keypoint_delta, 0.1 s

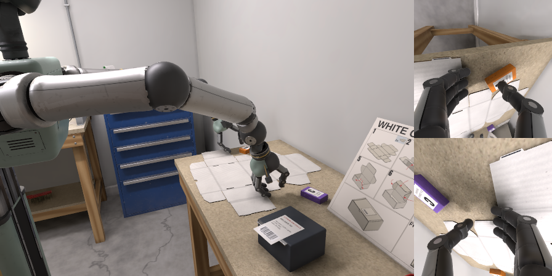R 186 477 842, 31 92 26, -95 31 2, 36, tips 0 -28 145, 23 23 146, 0 26 146, -23 26 146. L 92 473 1240, 43 89 -15, 89 -40 21, 54, tips 0 37 145, 23 -31 146, 0 -35 147, -23 -35 147. Base. Camera 1367, -2 33 95, 100 7 0

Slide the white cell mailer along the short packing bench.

R463503485505498498496501500t500499500i500512502m500500500r500500500 L469502488503498496494501496t500501500i500487502m500500500r500500500 B500500500
